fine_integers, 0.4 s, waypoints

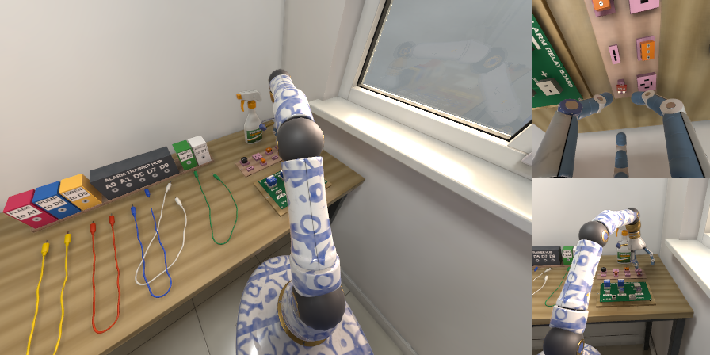R 611 -130 943, 2 -19 -98, 92 -38 9, 62, tips 0 -23 147, 22 13 147, -59 34 147. Camera 17 129 1398, 66 -19 -73, -27 -96 0
61087,-12964,94295,24767,16433,-1294,6166,0,-2281,14698,2182,1263,14686,-5924,3432,14747

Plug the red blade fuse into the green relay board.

61225,-13529,91991,21971,14488,-3267,5808,0,-2264,14693,2178,1252,14678,-5293,3056,14740
